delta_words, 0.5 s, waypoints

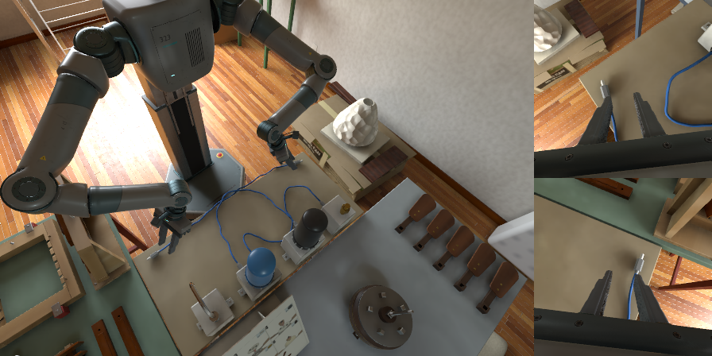R -308 948 270, -29 87 -39, -80 0 60, 40. L 177 947 657, 49 87 8, 17 -1 -99, 40. Base. Camera 1017, 5 85 52, 100 -6 0

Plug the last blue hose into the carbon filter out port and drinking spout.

R left 37 down 10 away 2 tipaway 1 cw 12 tipright 1 L right 6 down 10 away 38 ccw 10 tipleft 1
